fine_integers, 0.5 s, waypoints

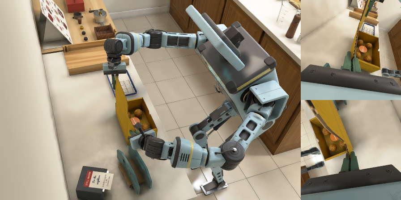R 672 -129 178, 8 41 -91, 98 -18 0, 2. L 670 153 151, 16 -85 -50, -98 -18 0, 2. Base. Camera 962 981 1283, -28 -63 -72, -94 34 6
67223,-12855,17808,-21744,-18085,-4765,229,67039,15291,15111,17532,-14599,10124,230,0,0,0

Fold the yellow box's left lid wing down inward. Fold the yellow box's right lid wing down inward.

65737,-12303,17904,-25209,-13913,-5510,30,65165,14576,15070,20807,-11559,11993,21,-34,-65,1
